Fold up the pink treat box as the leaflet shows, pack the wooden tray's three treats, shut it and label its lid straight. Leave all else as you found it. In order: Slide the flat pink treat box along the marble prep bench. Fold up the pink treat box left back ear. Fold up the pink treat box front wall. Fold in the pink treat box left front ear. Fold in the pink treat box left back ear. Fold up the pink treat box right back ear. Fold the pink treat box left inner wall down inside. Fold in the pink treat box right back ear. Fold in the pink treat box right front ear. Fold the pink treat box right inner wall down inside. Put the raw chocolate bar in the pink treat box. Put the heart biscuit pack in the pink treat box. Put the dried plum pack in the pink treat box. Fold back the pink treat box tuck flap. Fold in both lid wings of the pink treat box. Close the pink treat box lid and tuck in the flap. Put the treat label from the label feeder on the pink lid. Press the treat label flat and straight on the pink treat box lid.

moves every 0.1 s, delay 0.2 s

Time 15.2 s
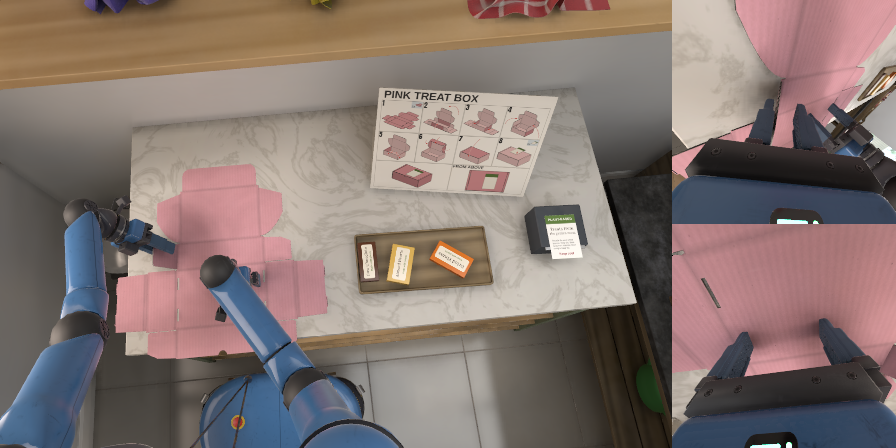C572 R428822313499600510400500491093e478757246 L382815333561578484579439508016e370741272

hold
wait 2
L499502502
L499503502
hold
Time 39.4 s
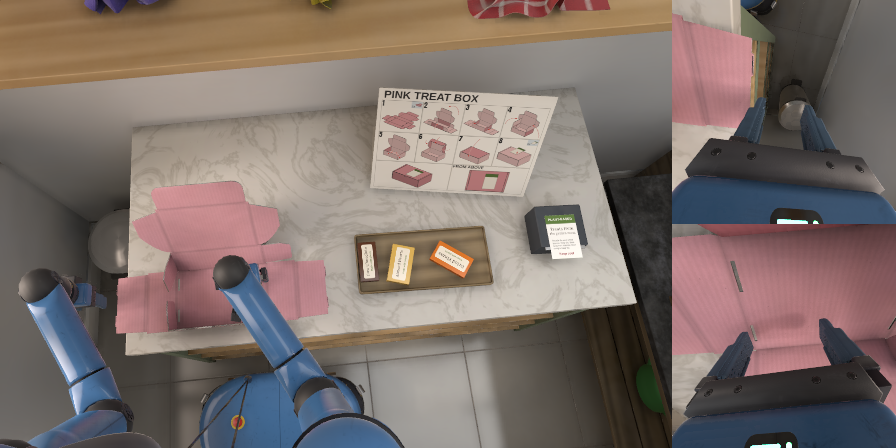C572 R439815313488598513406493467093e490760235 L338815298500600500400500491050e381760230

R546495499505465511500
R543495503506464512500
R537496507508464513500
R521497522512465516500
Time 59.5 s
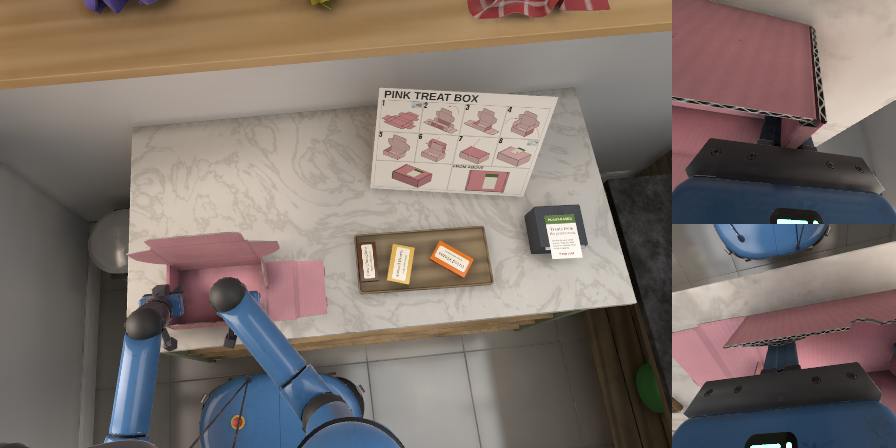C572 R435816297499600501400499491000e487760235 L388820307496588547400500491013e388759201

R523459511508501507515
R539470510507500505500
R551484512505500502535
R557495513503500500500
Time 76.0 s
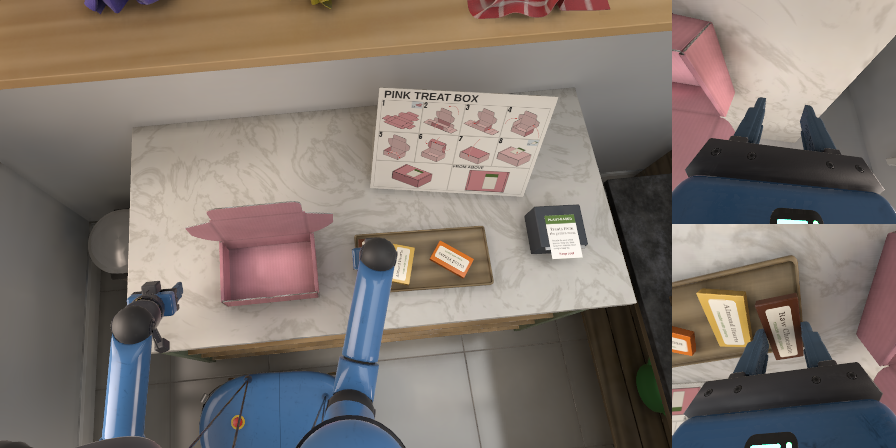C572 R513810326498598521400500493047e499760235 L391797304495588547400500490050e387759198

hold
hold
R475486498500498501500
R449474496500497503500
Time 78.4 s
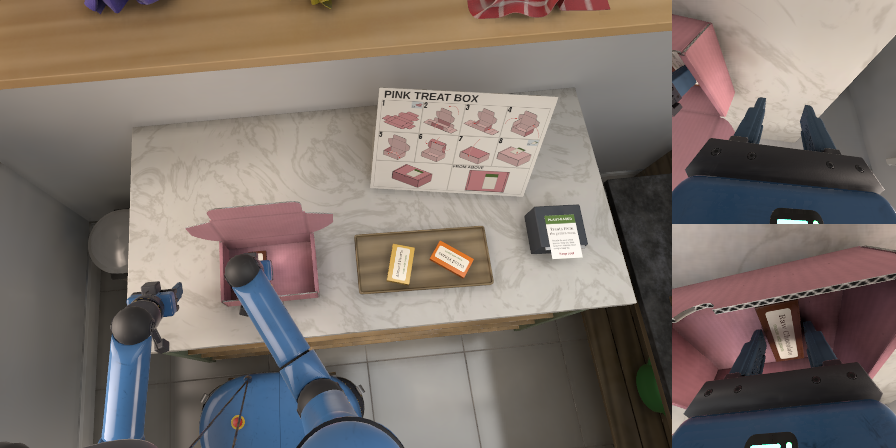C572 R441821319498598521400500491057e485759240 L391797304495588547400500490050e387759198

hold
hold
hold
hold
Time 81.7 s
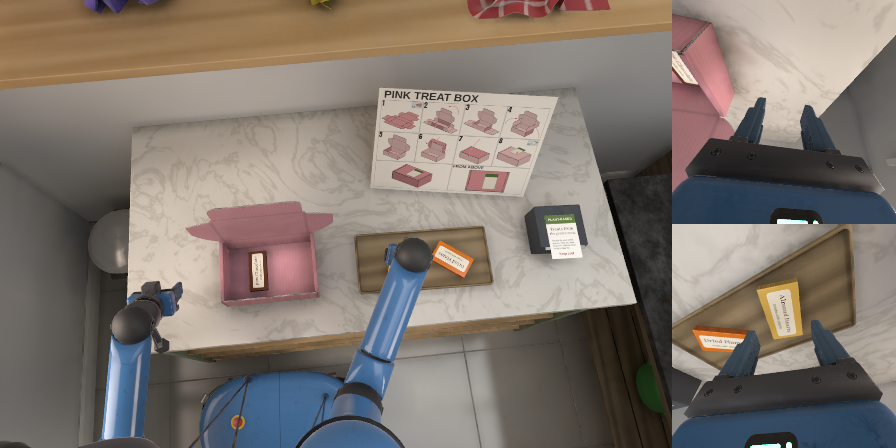C572 R534809324504598521402500520073e502760239 L391797305495588547400500490050e387759198

R500518500
R500514500500500500496
R500509499
R500505500
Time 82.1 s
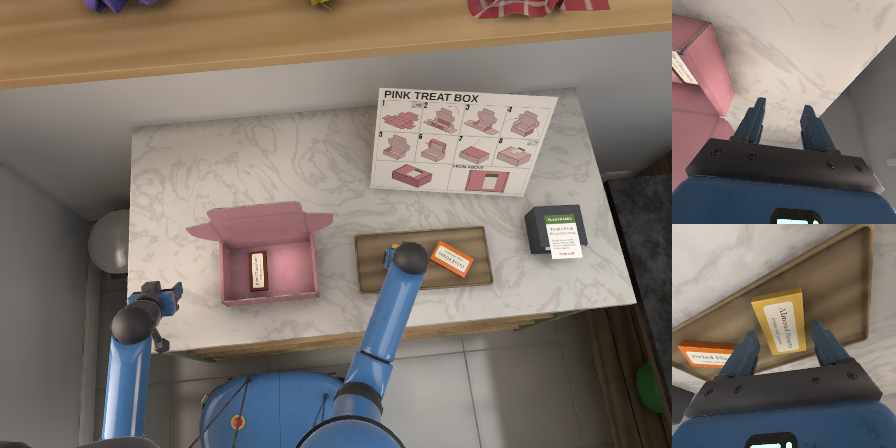C572 R534818325504598520402500520073e502760239 L391797305495588547400500490050e387759198

hold
hold
R500499500500500500496
hold
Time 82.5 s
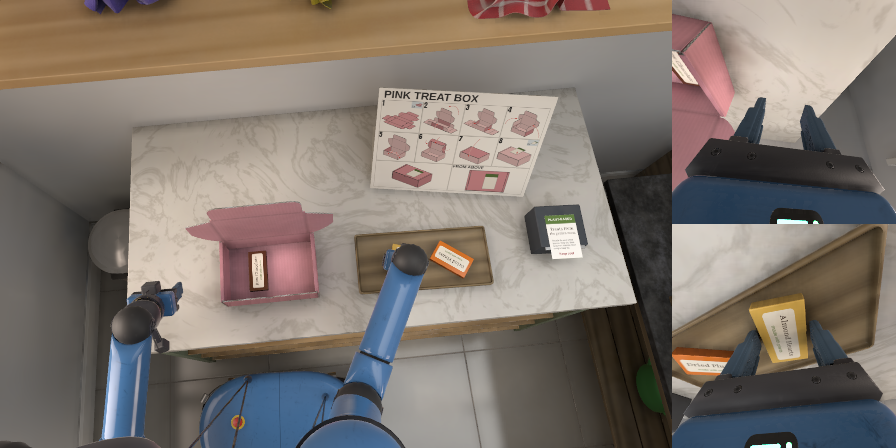C572 R534820325504598520402500520069e502760239 L391797305495588547400500490050e387759198

R500499500500500500496
hold
R500500500500500500496
hold
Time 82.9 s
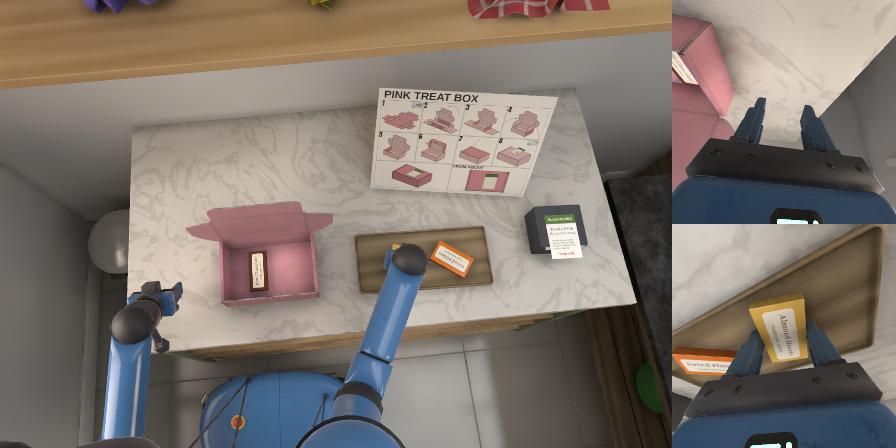C572 R534820325504598520402500520061e502760239 L391797305495588547400500490050e387759198

R500500500500500500496
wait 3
R500499500
R500494500
R500487500
R500478499
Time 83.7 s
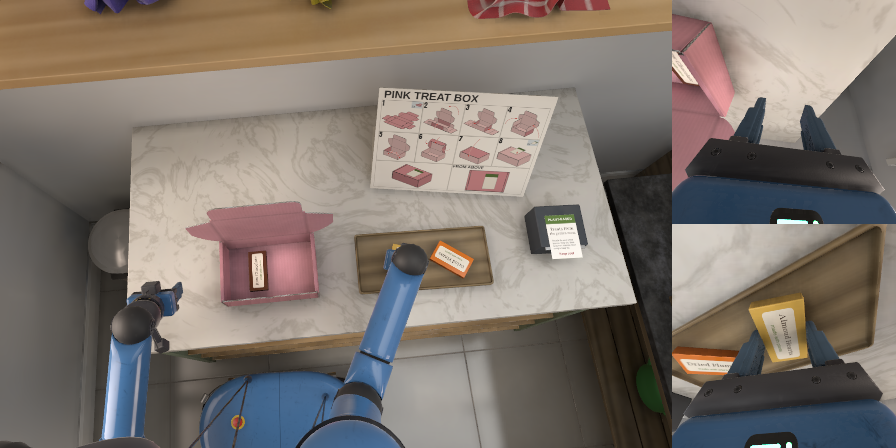C572 R534819325504598520402500520057e502760239 L391797305495588547400500490050e387759198

R500474499
R500483500
R500494500
hold
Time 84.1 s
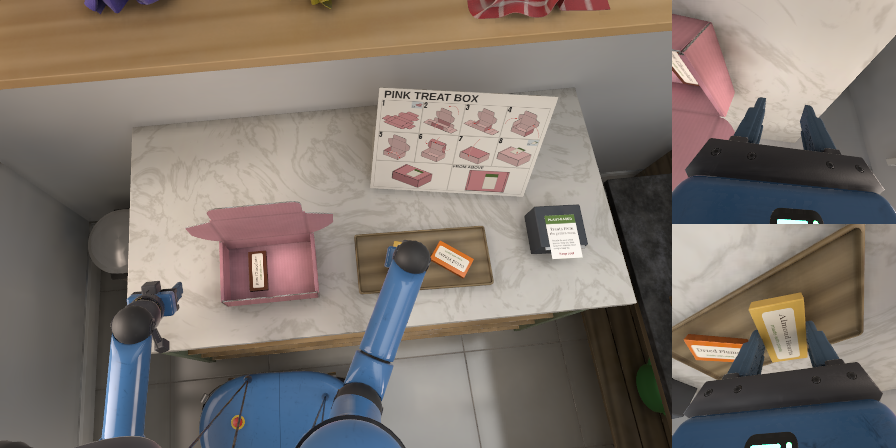C572 R534810325504598521402500520057e502760239 L391797305495588547400500490050e387759198

hold
R476493500500497501500
R452486499499494501500
R442484497499494501500
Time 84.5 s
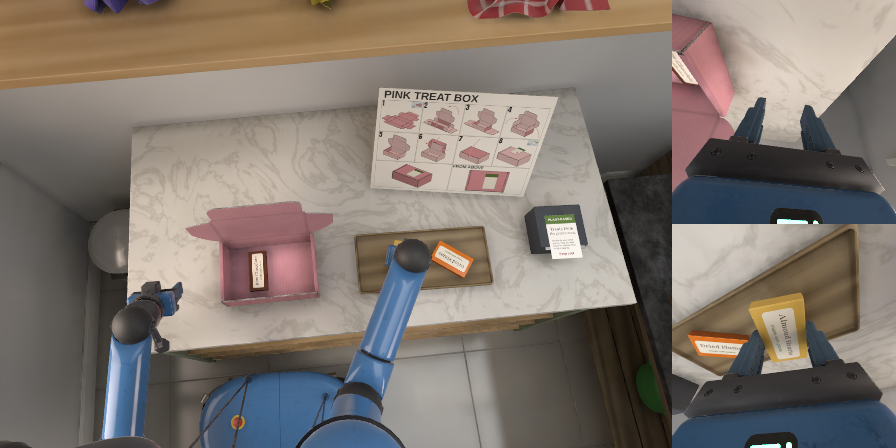C572 R533809325504598520402500519057e501760238 L391797305495588547400500490050e387759198

R441484497499494501500
R442485497499493501500
R443487497500493502500
R443489498500493501500
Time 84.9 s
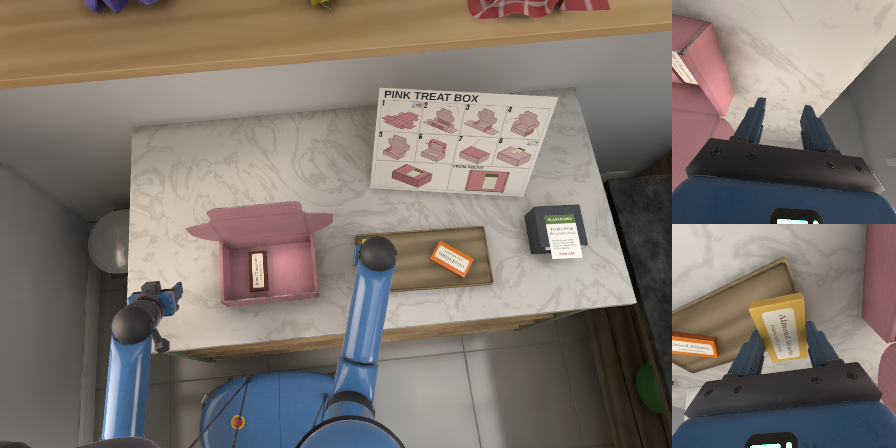C572 R508802324501598519400499510057e497761234 L391797304495588547400500490050e387759198

R442490498500493500500
R441492498501493500500
R442495498501493500500
R446502498500494500500
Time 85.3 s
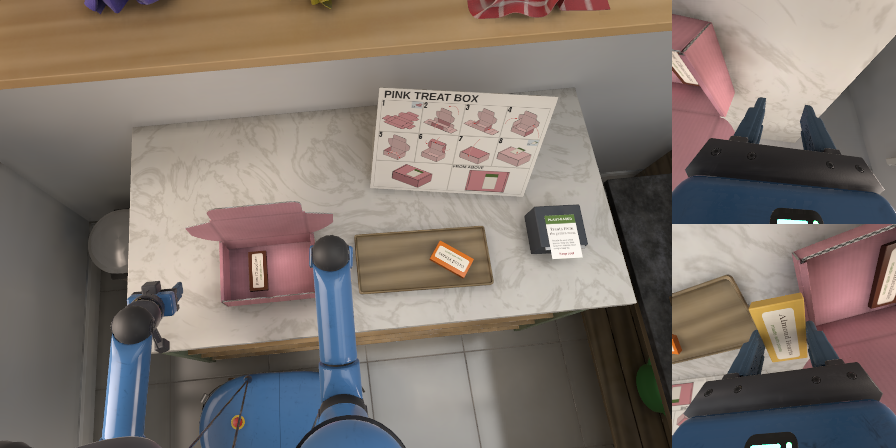C572 R483798323499598520400499499057e494760235 L391797305495588547400499490050e387759198

R454511498500495500500
R472524499
R488534499
R497534499500499501500
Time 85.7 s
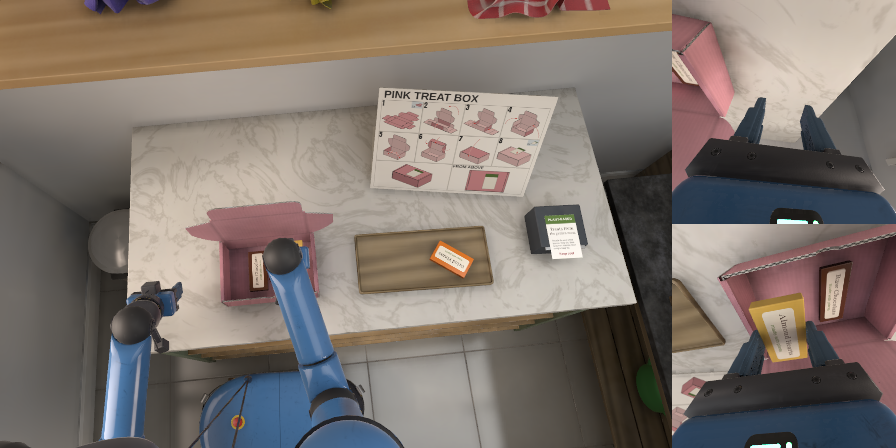C572 R461800322499598520400500491057e491760237 L391797305495588547400500490050e387759198

R500529500
R501524500
R500520499
R500514499
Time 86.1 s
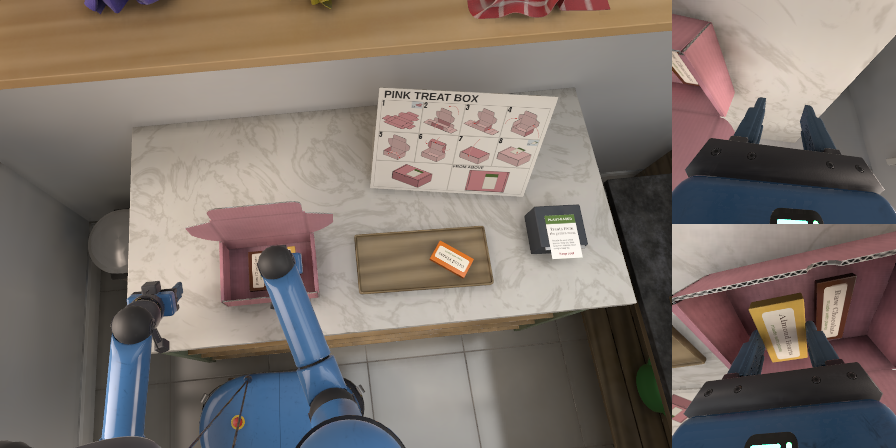C572 R460815322498598520401500490057e491760236 L391797305495588547400500490050e387759198

R500509500500500500510
R500504500500500500507
R500501500
hold
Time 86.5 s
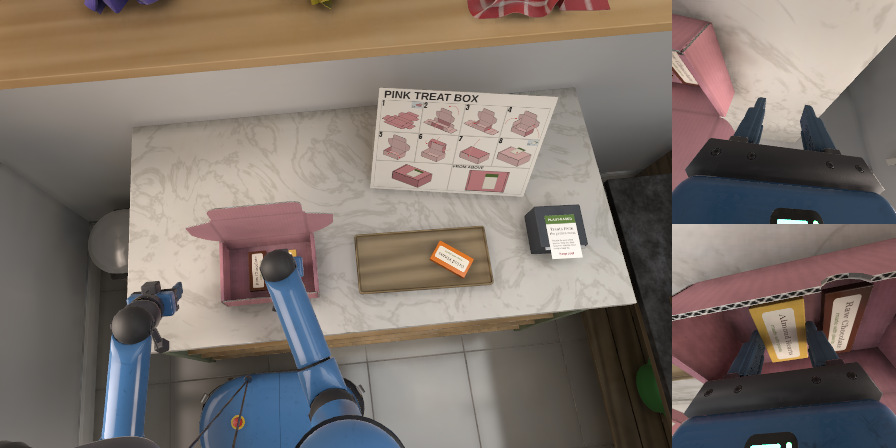C572 R459820322498598520400500490057e491760236 L391797305495588547400500490050e387759198

hold
hold
hold
hold
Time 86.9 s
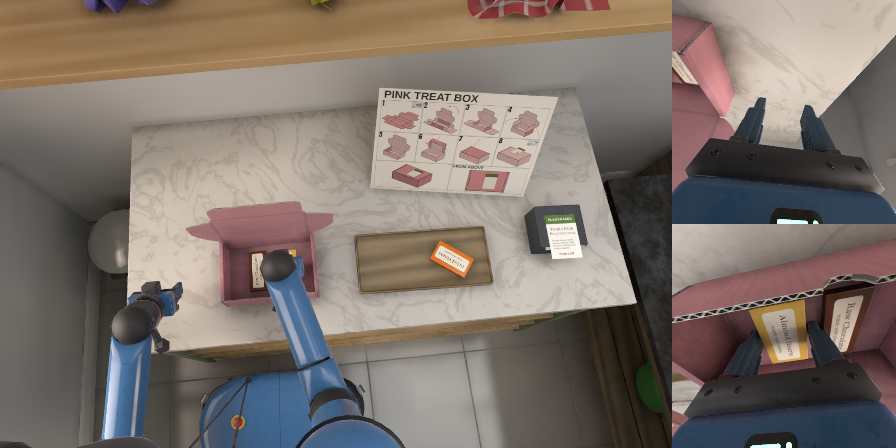C572 R459820322498598520400500490064e491760236 L391797305495588547400500490050e387759198

hold
R500486500
R499470500
R497457500
R499452499500499500500
R516461500500495500500
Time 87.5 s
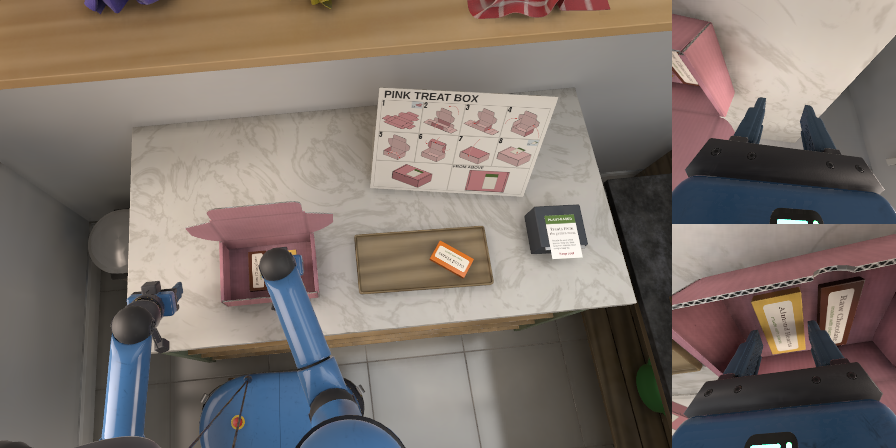C572 R459812322498598520400500490064e491760236 L391797305495588547400500490050e387759198

R535475502500491500500
R548490503500489500500
R554501504500487500503
R556505503500487499500
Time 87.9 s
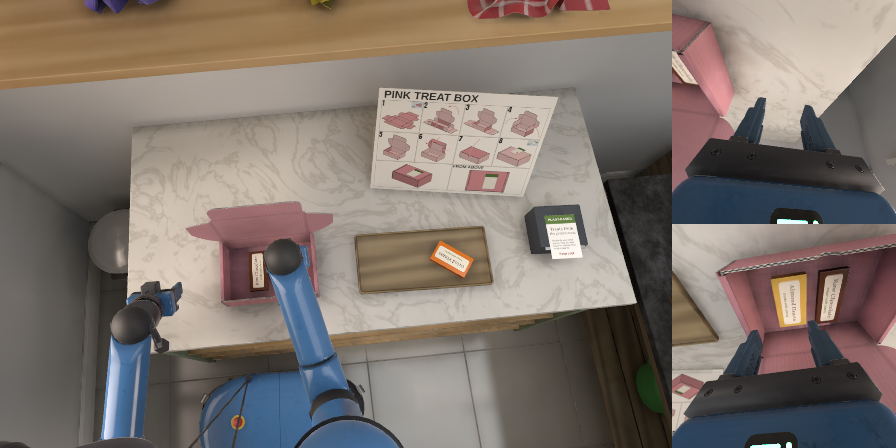C572 R469797322495598521402499480064e493760235 L391797305495588547400500490050e387759198

R556506503500487499500
R556506503500486499500
R556505503500486499500
R556505503500487499500
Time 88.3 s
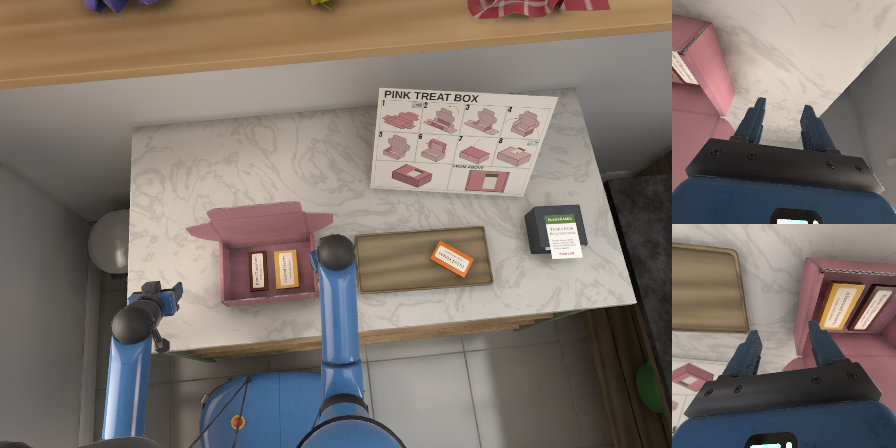C572 R494799324491598519408499461067e497760235 L391797305495588547400500490050e387759198

R556506503500487499500
R556506503500487499500
R557505503500487499503
R557505503500487500500
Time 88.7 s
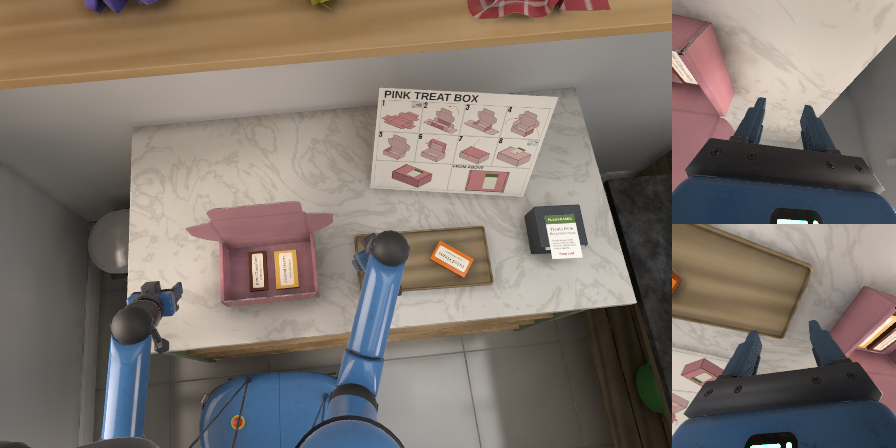C572 R518801325487598517418500442067e503759241 L391797305495588547400500490050e387759198

R556505503500487500504
R556505503500487499500
R556505503500486499500
R556505503500486499500
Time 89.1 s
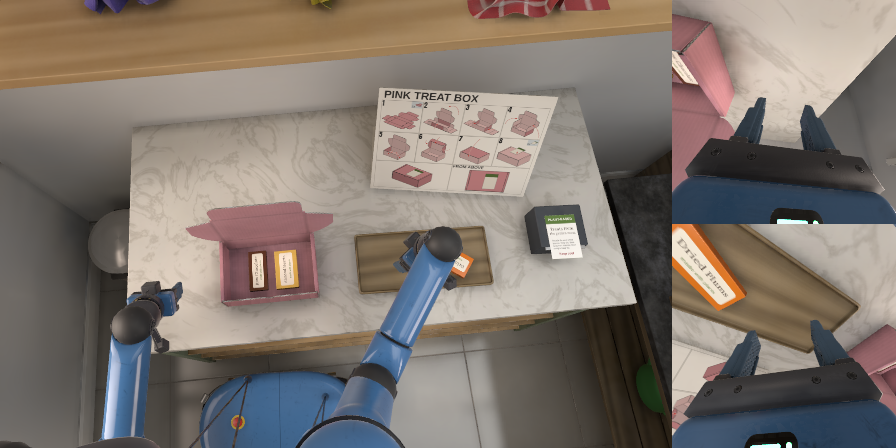C572 R543804326484598514432499427071e514755251 L391797305495588547400500490050e387759198

R552505503500488499500
R532503502500493499500
R510500500
hold
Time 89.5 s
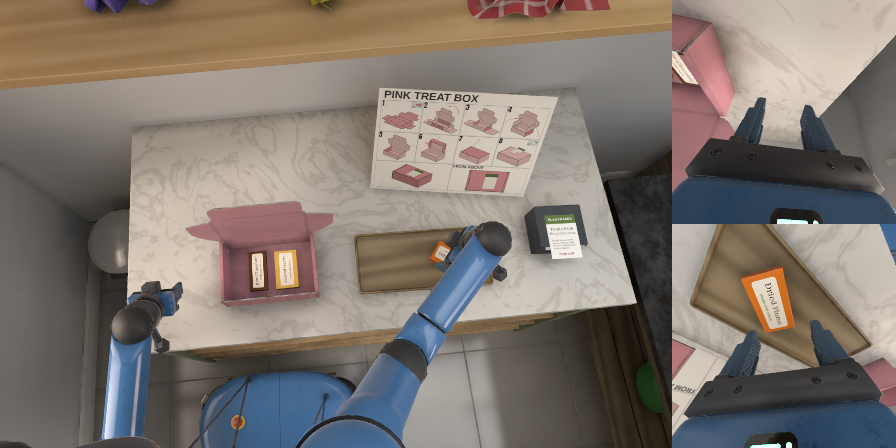C572 R567806328481598511447499415071e527748260 L391797305495588547400500490050e387759198

hold
hold
hold
R501510501
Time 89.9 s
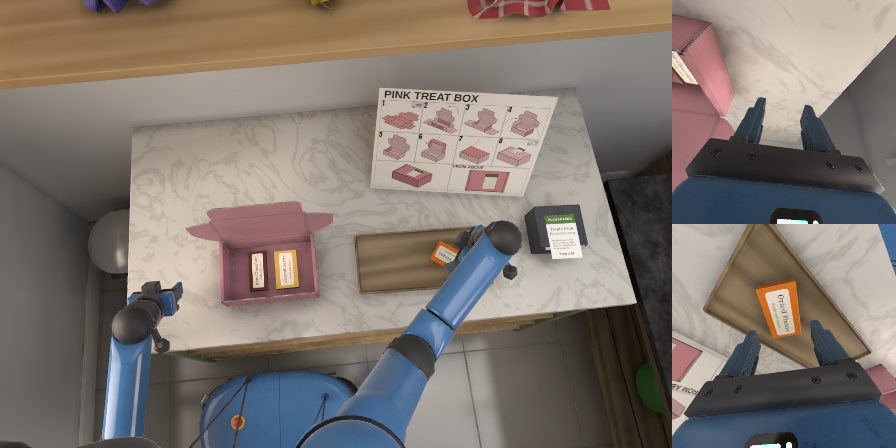C572 R567806328482598511448500415071e527748260 L391797304495588547400500490050e387759198

R500519500
R499522499
R499521499
R500517500
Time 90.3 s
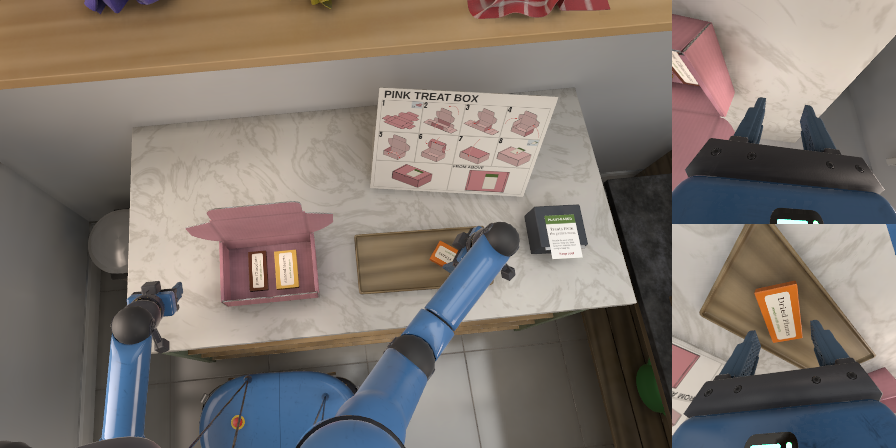C572 R567811328482598511448500415071e527748260 L391797305495588547400500490050e387759198

R500514500500500500496
R500509500
R500505500
hold
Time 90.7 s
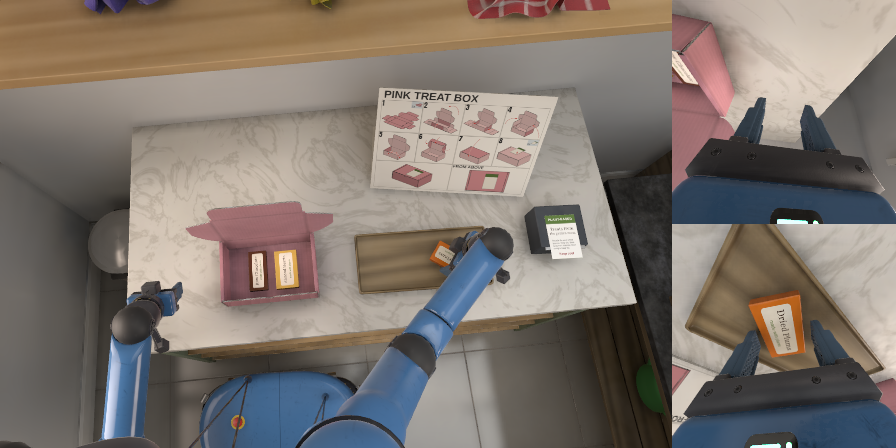C572 R567819328482598510448499415071e527747261 L391797305495588547400500490050e387759198

hold
R500499499500500500496
hold
R500500500500500500496
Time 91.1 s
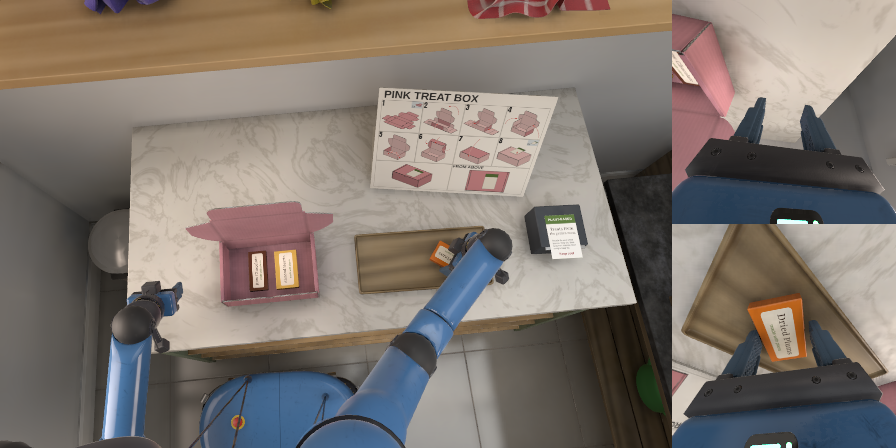C572 R567820328482598511448500415063e527747261 L391797305495588547400500490050e387759198

hold
R500500500500500500496
hold
R500500500500500500496
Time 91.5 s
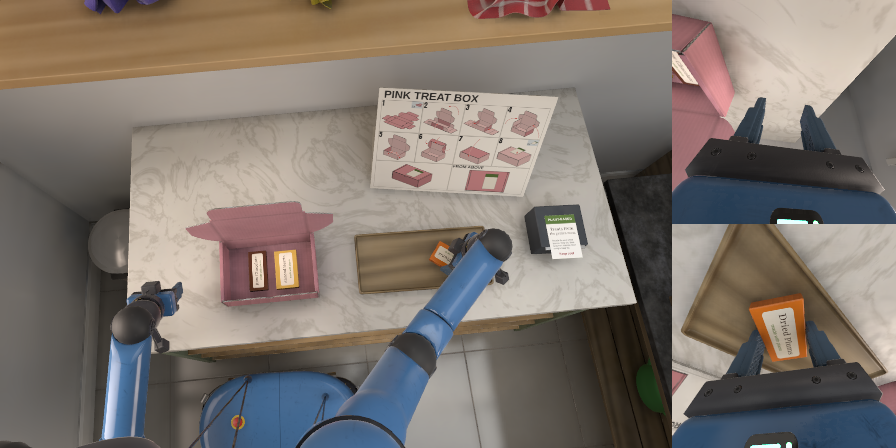C572 R567820328482598511448500415057e527747261 L391797305495588547400500490050e387759198

hold
R500499500
R500493500
R500486500
R500478500
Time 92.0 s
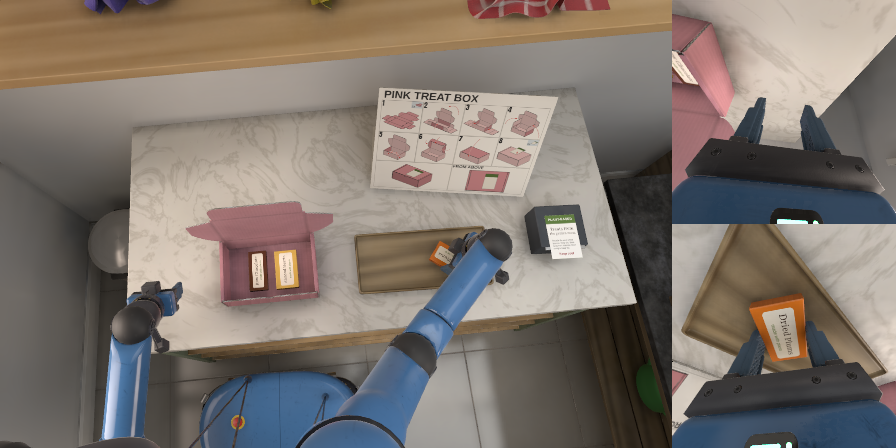C572 R567819328482598511448500415057e527747261 L391797305495588547400500490050e387759198

R500474499
R500482499
hold
hold
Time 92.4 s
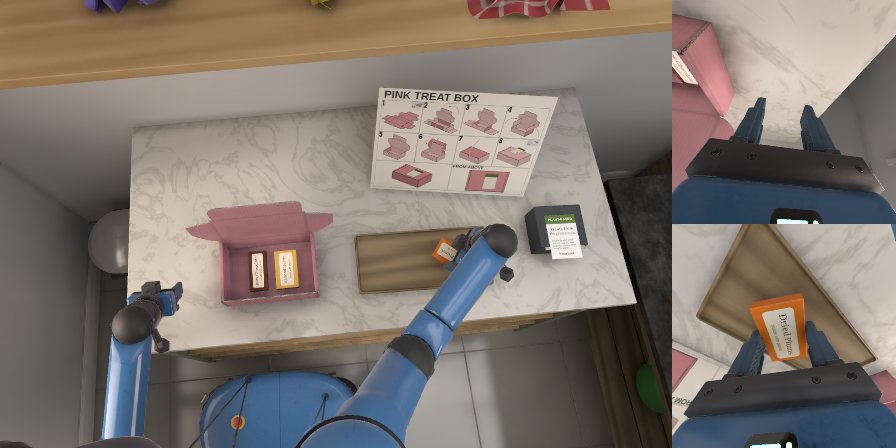C572 R567810327482598511448500415057e526748260 L391797305495588547400500490050e387759198

R500500501
hold
hold
hold
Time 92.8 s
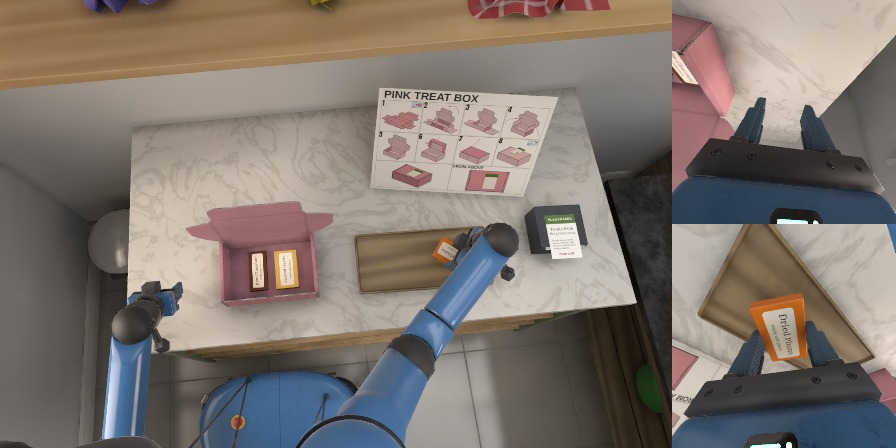C572 R567810328482598511448500415057e527748260 L391797305495588547400500490050e387759198

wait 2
R477496499500505500500
R454492498500511500500
R445491497500513500500
R445491497500513500500
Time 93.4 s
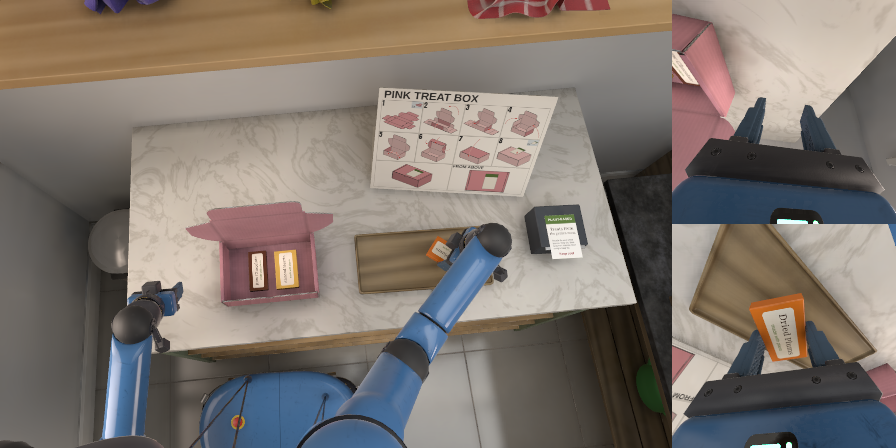C572 R557808327483598512441500419057e520752256 L391797305495588547400499490050e387759198

R445492497500513500500
R447492497500513501500
R448492497500513501500
R447492497500513501500
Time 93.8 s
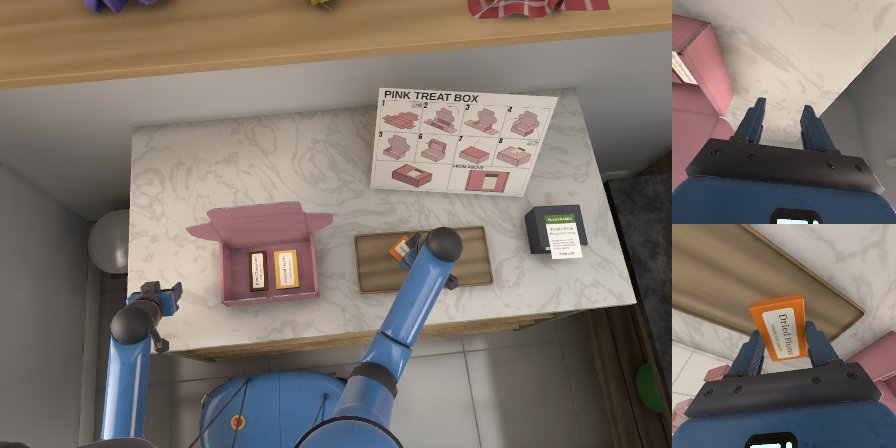C572 R533804326487598515426501433057e507758246 L391797304495588547400500490050e387759198

R447492497500513501500
R447492497500513501500
R446491498500512501500
R447491498500512501500
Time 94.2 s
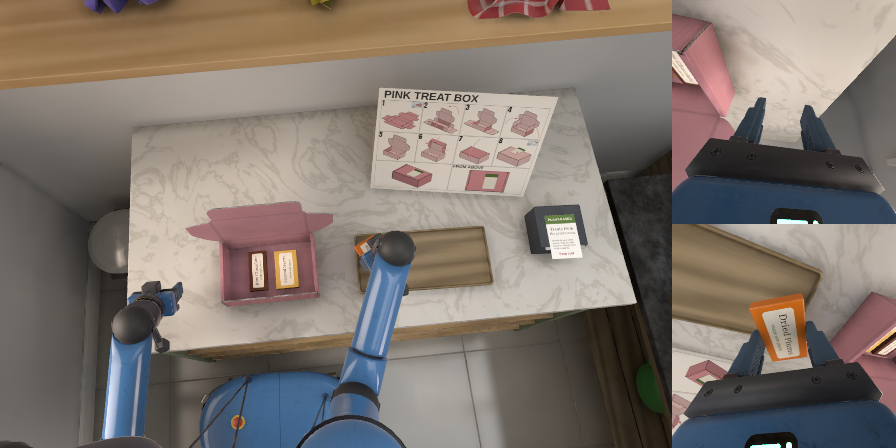C572 R510801324490598518414500450057e499760238 L391797305495588547400499490050e387759198

R447492497500513501500
R447492497500513500500
R447492497500513500500
R447492498500513501500
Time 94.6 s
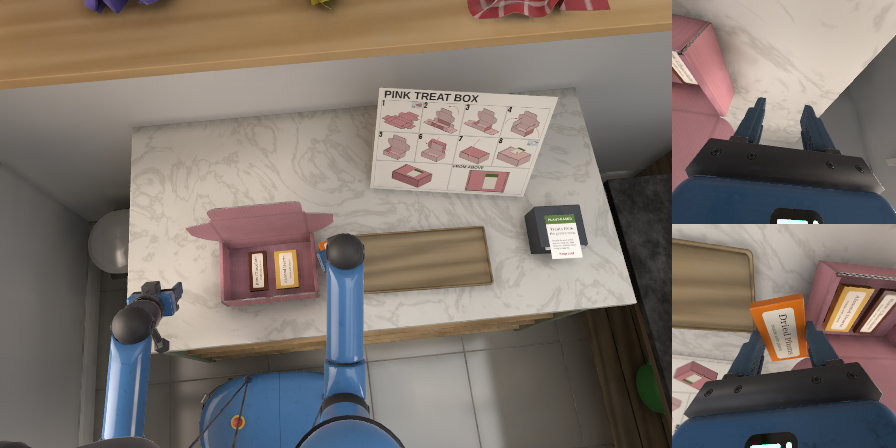C572 R486797323494598520405501468057e495760235 L391797305495588547400499490050e387759198

R448494498500512501500
R452499497500511501500
R467515498500508501500
R484531500500504501500
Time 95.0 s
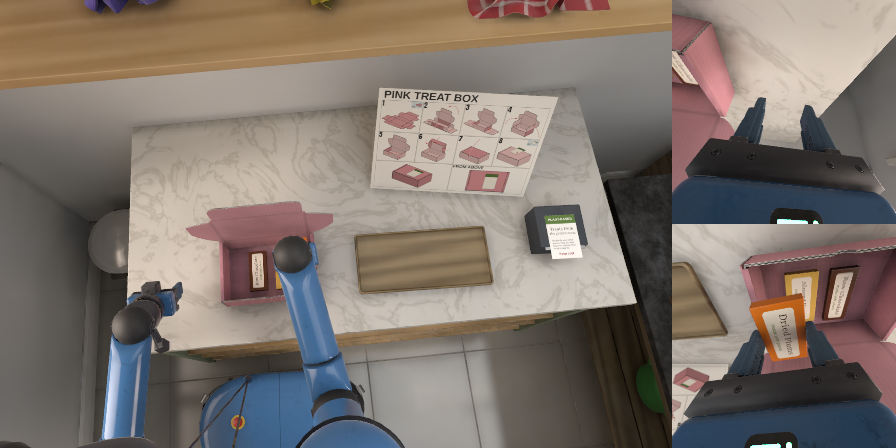C572 R464795322498598521401500486057e491760237 L391797305495588547400500490050e387759198

R495535500
R500531499
R501526499500500500500
R501521500
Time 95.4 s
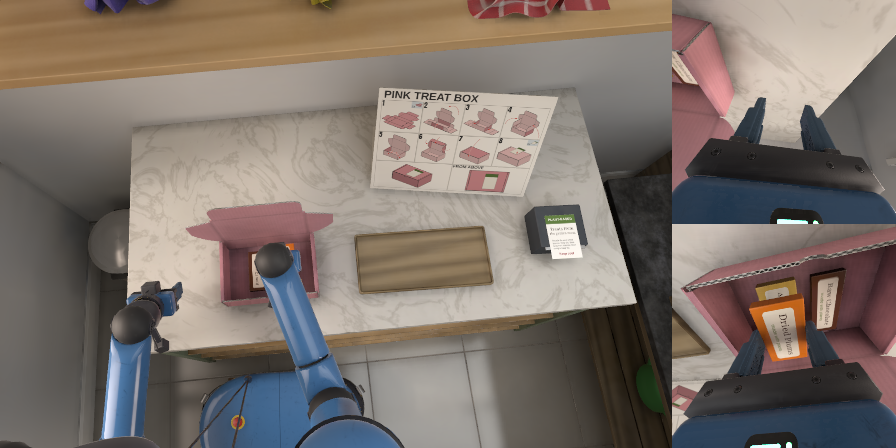C572 R459809321498598521401500490057e491760236 L391797305495588547400500490050e387759198

R500514500
R500509500500500500510
R500505500500500500507
hold
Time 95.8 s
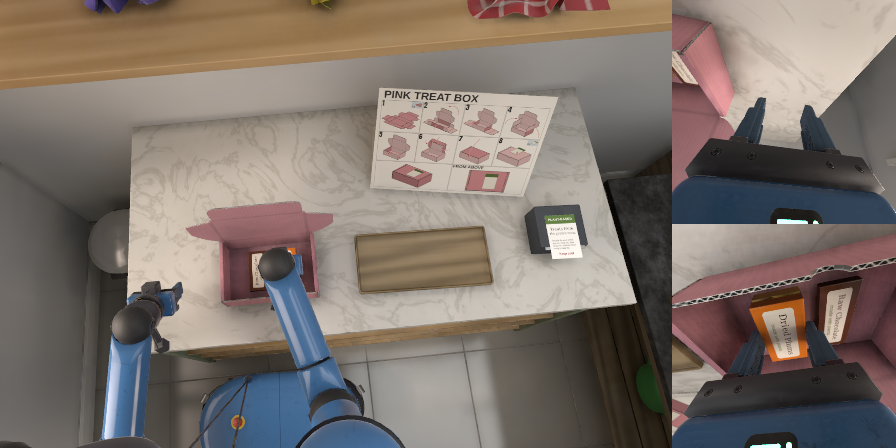C572 R459816321498598521400500490057e491760236 L391797305495588547400500490050e387759198

hold
hold
hold
hold
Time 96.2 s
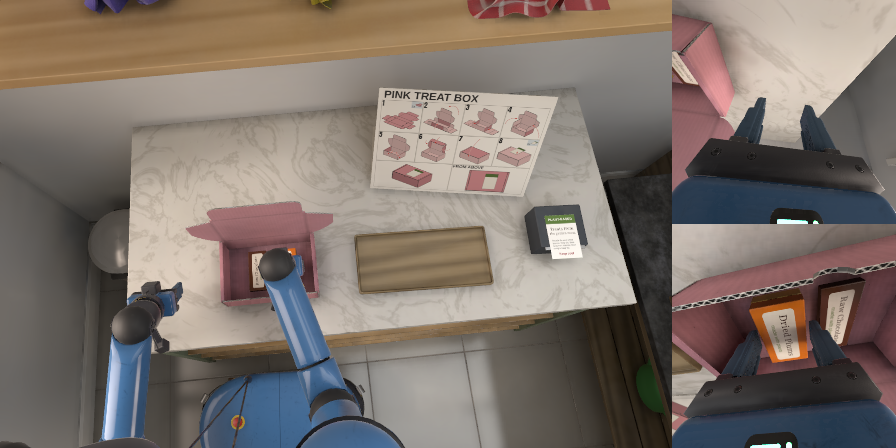C572 R459817322498598521400500490064e491760236 L391797305495588547400500490050e387759198

hold
hold
hold
R500484500
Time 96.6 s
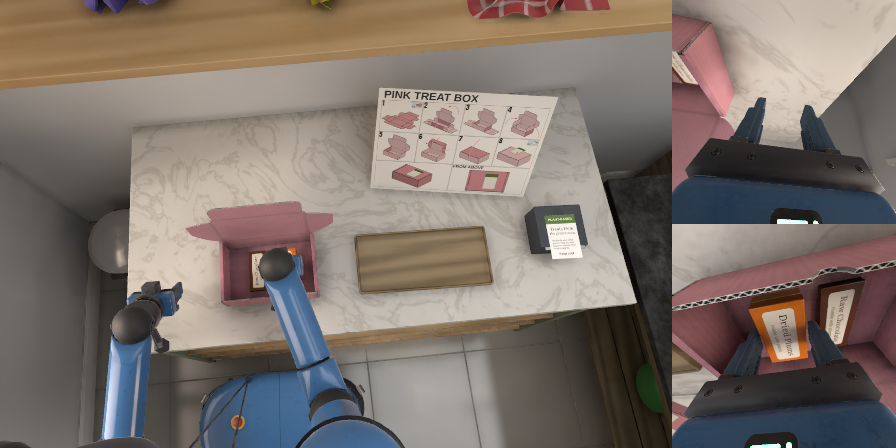C572 R459816322498598521400500490064e491760236 L391797304495588547400500490050e387759198

R499466500
R496453500
R493450499
R495467499
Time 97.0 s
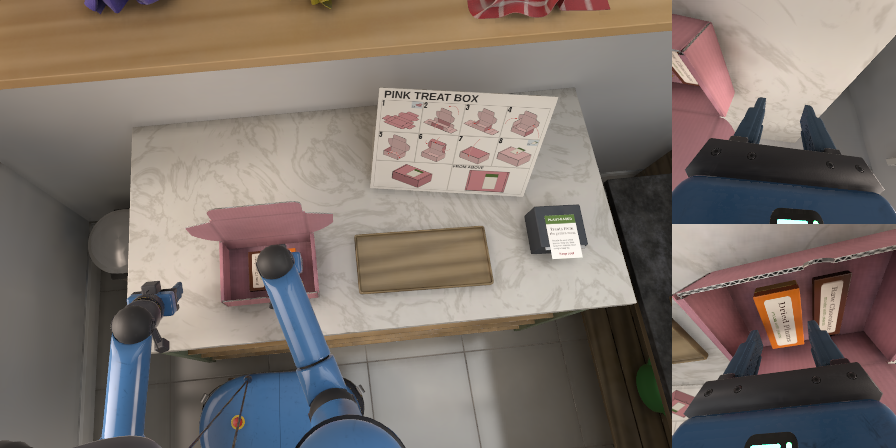C572 R459804322498598521400500490064e491760237 L391797305495588547400500490050e387759198

R499489500
hold
hold
R500500500
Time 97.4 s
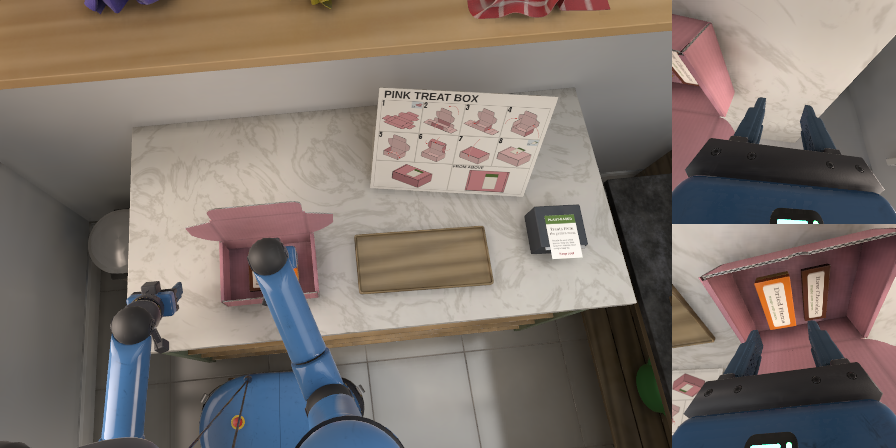C572 R457795321498598521400500490064e490760239 L391797305495588547400500490050e387759198

hold
B498499505
B494497518
B487494535
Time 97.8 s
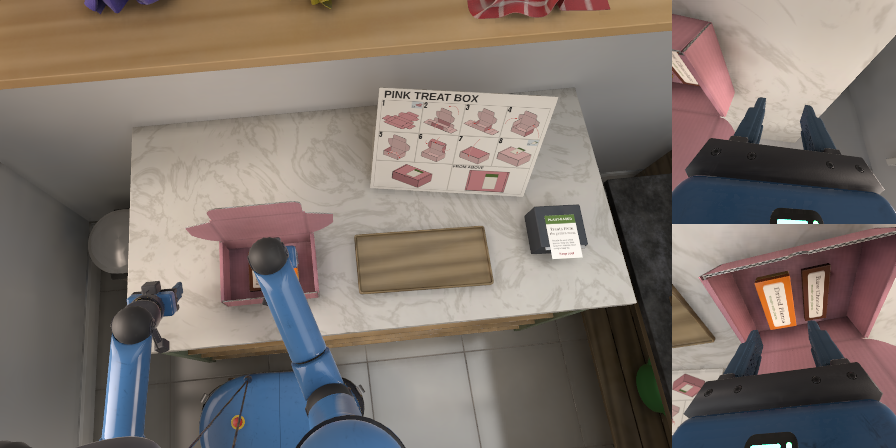C572 R457795321498598521401500490064e489760239 L390797304495588547401500490050e387759198

B482491549
B480490557
L501498497500500500500 B480490558
B481491551
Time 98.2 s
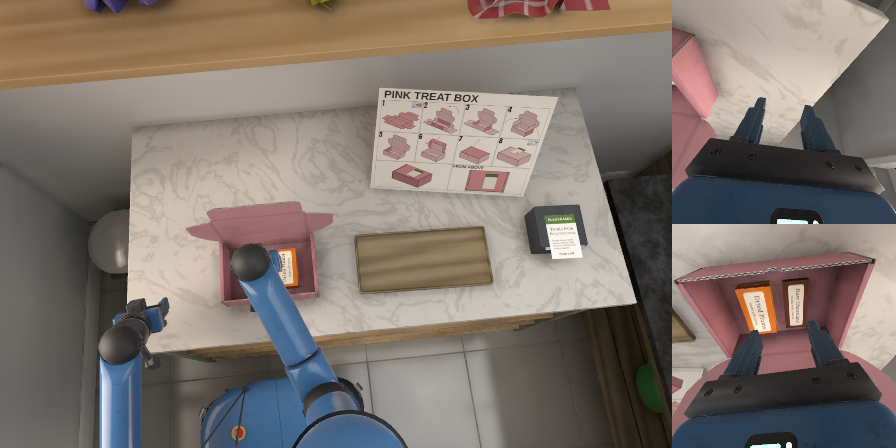C572 R444795315495598520403500476064e488760238 L380797289488588546403500476050e392759183

B486493538
B493496521
hold
hold
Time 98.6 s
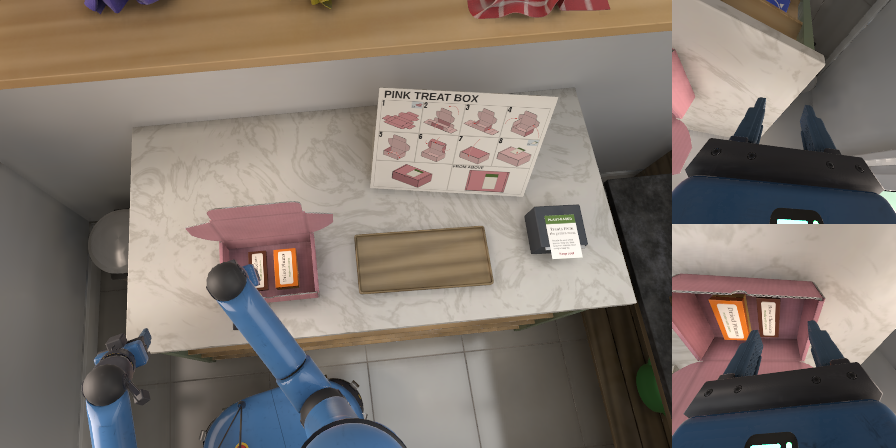C572 R434795308493598520406500465064e487760237 L374796274483588544406500465050e398759172

hold
hold
hold
hold
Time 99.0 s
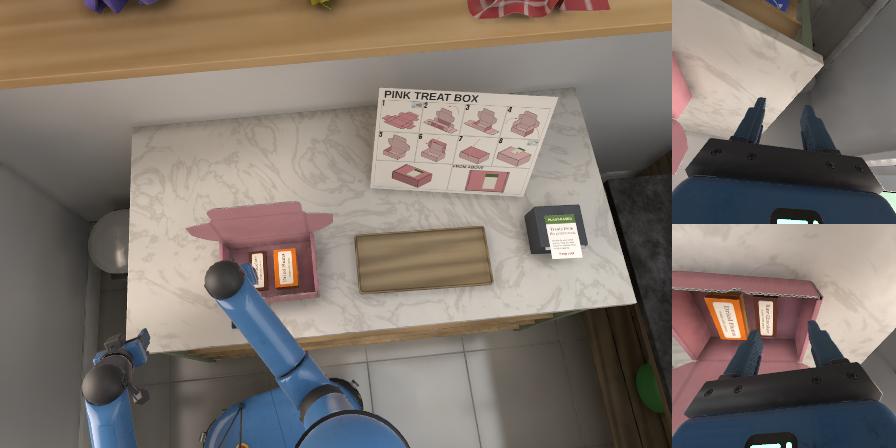C572 R434795309493598519406500465064e486760237 L374797275483588544406500465050e398759172

hold
hold
hold
R503500499500501500503 L502498502500501502505
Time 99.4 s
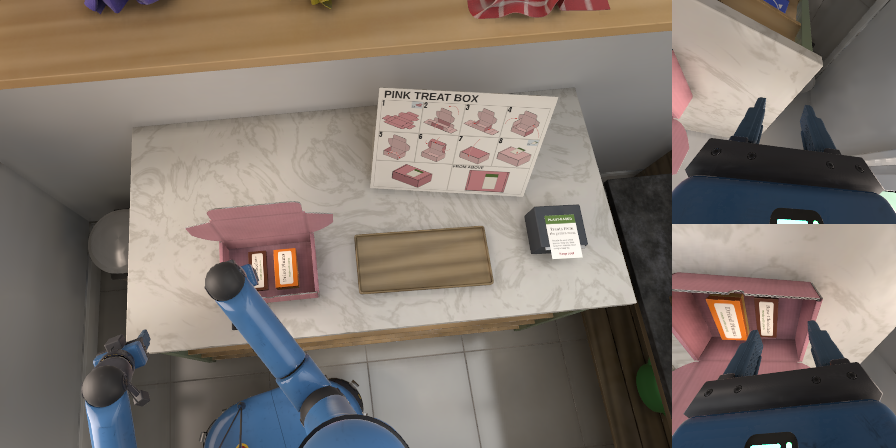C572 R434795308493598519406500465064e487760237 L374797275483588544406500465050e398759172

R522500492501503500500 L514490513502509510500
R542500486501506500505 L527481525505517518510
R551501483501508500500 L534476531505520521500
R552502483501508500500 L534476532505520522505
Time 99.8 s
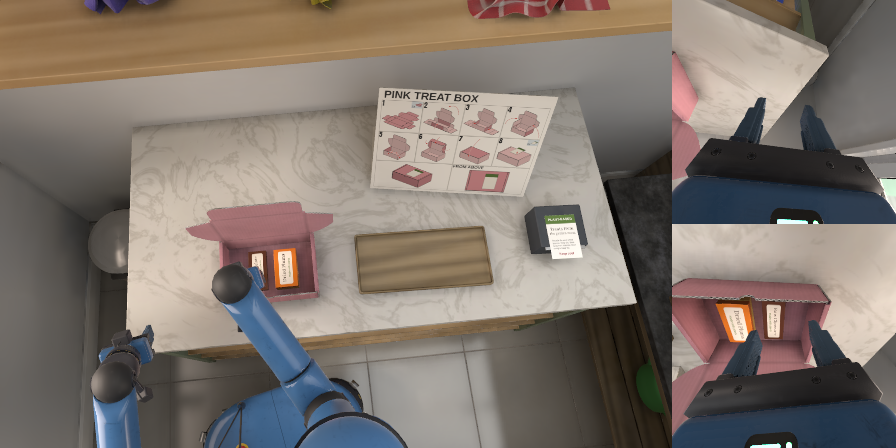C572 R443795306494598521405500469069e492761231 L380793281477584550404487477060e395760173

R551502484501508500500 L533477532506520522500
R550502484501509500505 L534477532506521522505
R549502485501508500500 L534476531505521522500
R546503491501508499500 L534476531505521522505
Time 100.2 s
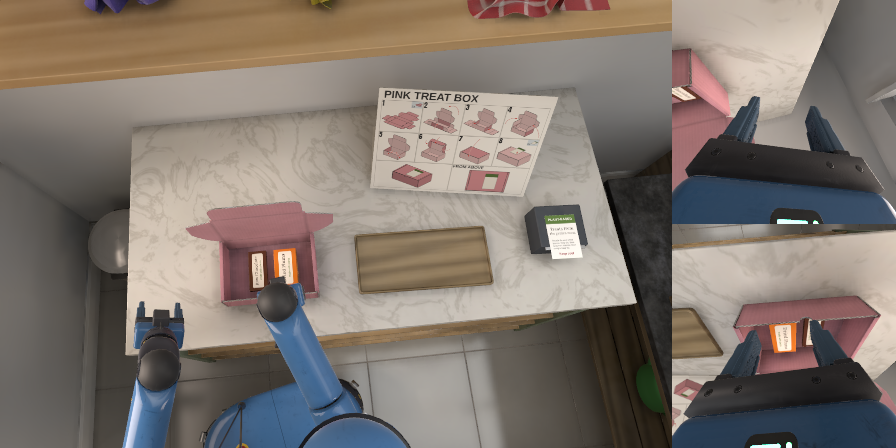C572 R466796298495597523402499482074e501761215 L395782295468569564411455504070e392761183

R527506510501506499500 L535476531505520522500
R506509527 L536476532505520522505
R498507523 L536477533506521522500
L535478533506521522505
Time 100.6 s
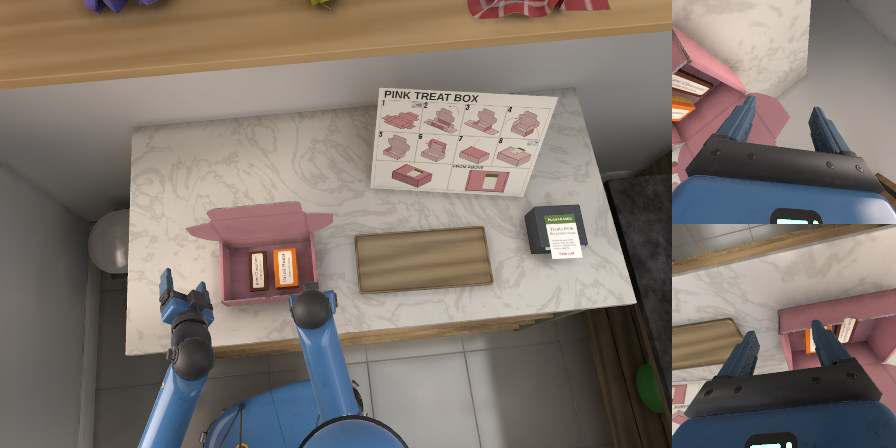C572 R478798301497597524401500490074e500760212 L411771309469553579437426524080e396761193

R499500501 L536477531505521522500
L537476529505520521504
L534479530505519520500
L528484534504517517500
